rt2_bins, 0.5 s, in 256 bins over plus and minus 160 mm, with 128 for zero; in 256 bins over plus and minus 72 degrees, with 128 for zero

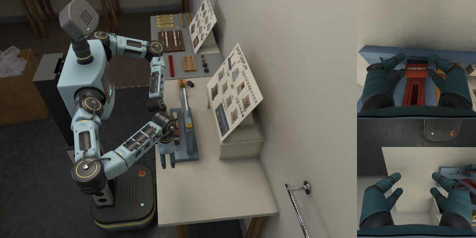R 352 -319 241, 0 0 -100, 0 100 0, 60, tips 19 -38 131, 19 38 131, -19 38 131, -19 -38 131. L 388 -37 57, 33 -10 -94, 2 99 -10, 45, tips 18 31 131, 19 -30 131, -19 -31 131, -19 31 131. Base. Camera 369 -977 1180, 4 68 -73, 99 -10 -4

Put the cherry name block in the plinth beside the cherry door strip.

0 128 128 128 128 128 128 118 128 128 128 128 128 128 128 128 128 128 128 128 127 129 122 137 129 128 151 128 128 128 128 128 128 128 128 128 128 128 128 128 128 128
